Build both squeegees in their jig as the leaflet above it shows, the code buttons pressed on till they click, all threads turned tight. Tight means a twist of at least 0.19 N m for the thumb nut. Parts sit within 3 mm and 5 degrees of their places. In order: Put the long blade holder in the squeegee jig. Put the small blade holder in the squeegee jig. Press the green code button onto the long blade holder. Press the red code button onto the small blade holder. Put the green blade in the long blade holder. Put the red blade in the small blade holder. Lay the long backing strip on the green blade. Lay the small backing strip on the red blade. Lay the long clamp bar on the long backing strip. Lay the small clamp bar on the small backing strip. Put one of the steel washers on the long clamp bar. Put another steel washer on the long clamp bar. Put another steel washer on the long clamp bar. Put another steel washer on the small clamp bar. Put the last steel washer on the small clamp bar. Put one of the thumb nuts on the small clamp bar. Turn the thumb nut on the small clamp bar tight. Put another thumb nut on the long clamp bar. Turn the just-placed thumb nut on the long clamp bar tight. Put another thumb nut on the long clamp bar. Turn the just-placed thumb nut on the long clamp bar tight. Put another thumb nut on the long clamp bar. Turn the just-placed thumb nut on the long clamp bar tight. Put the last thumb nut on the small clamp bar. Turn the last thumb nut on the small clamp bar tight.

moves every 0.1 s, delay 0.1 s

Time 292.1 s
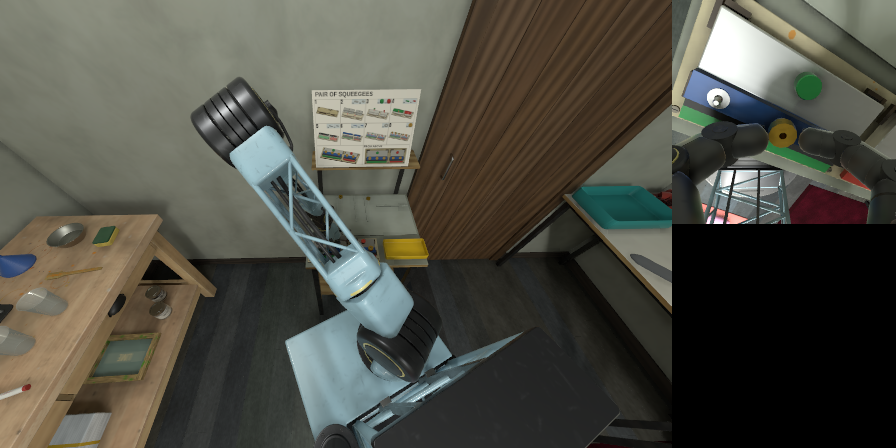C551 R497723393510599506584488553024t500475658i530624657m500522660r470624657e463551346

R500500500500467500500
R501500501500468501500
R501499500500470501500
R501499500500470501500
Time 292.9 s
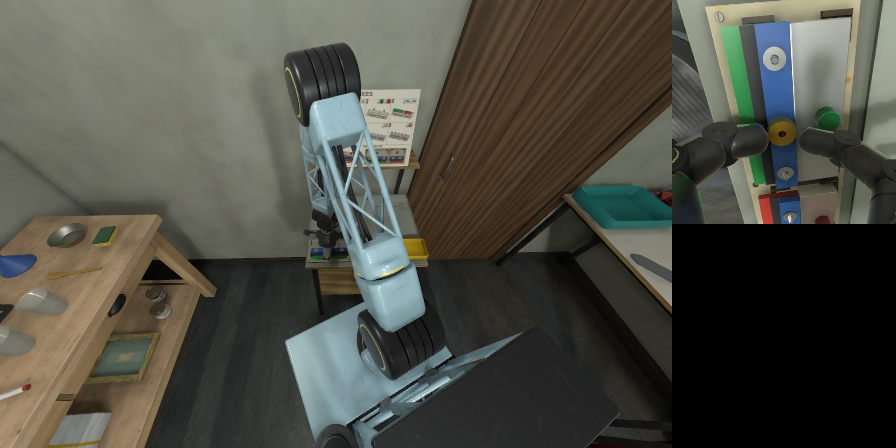C551 R497723393502599512511488599024t500475658i530624657m500522660r470624657e498541363

R501500500500453501500
R501500500500450501500
R500500500500450500500
R500500500500450500500
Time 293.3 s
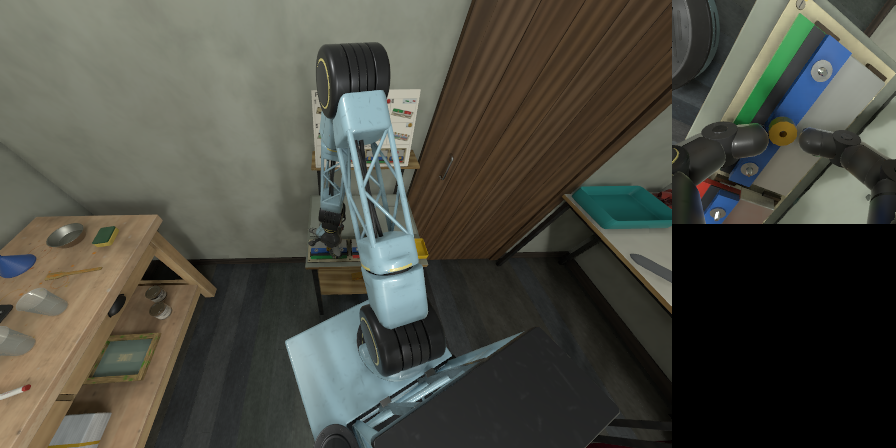C551 R497723394494599510447488584024t500475658i530624657m500522660r470624657e512541368

R500500500499450500500
R501500501499450501500
R500500501499450501500
R501500500500451500500
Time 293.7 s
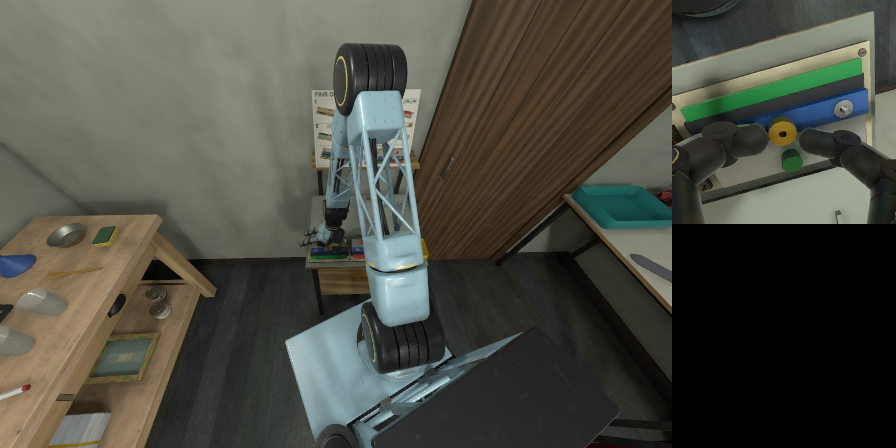C551 R497723394489599502402489519024t500475658i530624657m500522660r470624657e520542371

R500500500500451500500
R500500500499450500500
R501500501499458500500t500503500m500498500e511505506
R500500501500477500500t500505500m500495500
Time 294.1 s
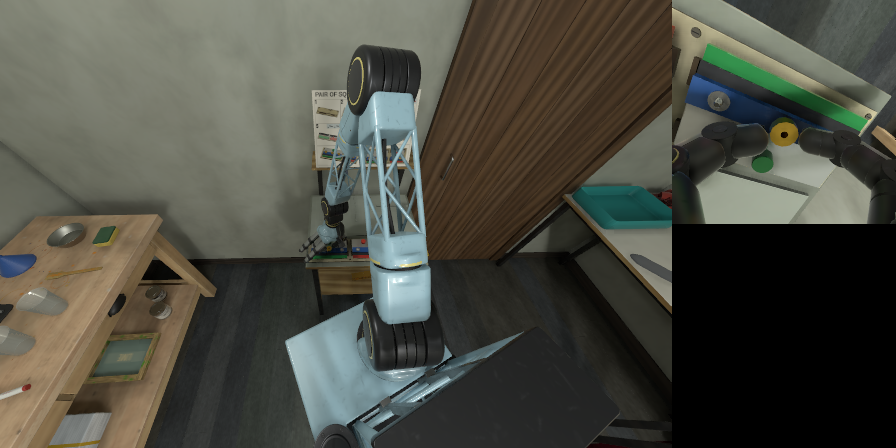C551 R496723393491599494414489450024t500475658i530624657m500522660r470624657e527543373

R499500499500493500500t500505500
Rt500504500m500495500
Rt500499500m500499500
Rt500502498i500497503m500494497r500497502
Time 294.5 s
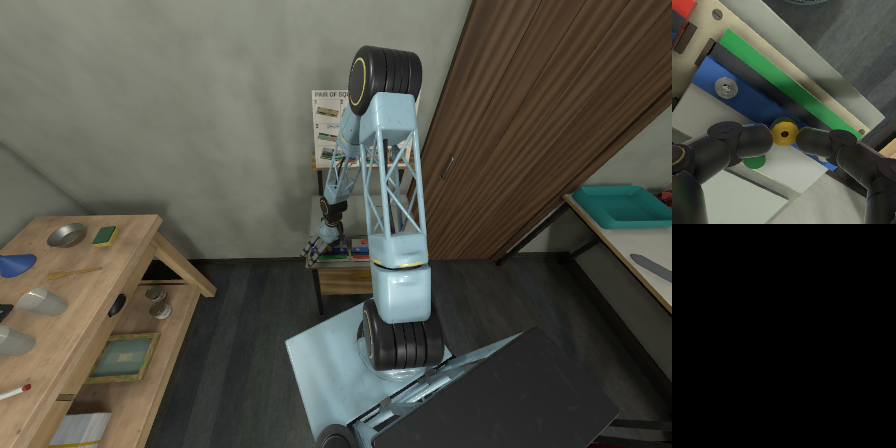C551 R496723393491599493421489439017t500479658i530624657m500520661r470624657e528544374

Rt500505497i500493506m500488494r500493506
Rt500507496i500493506m500486493r500493506
R500500500500508500500i500492506r500492506
R500499500500526500500i500492506m500485493r500492506
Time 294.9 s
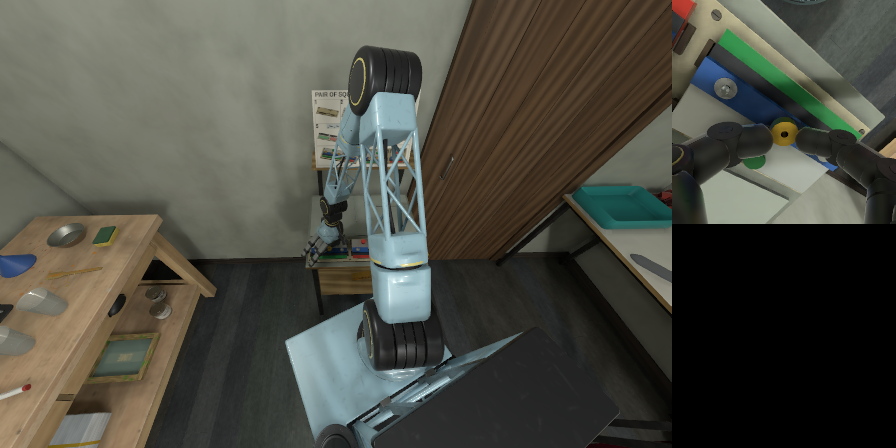C551 R496723393491599493421489440017t500479657i530618663m500519660r470618663e528544374

R500499500500542500500i500492506r500492506
R500499500500550500500t500508496i500492505r500492505
R500499500500551500500t500507496i500492505m500486493r500492505
R500500500500550500500i500492505m500487493r500492505
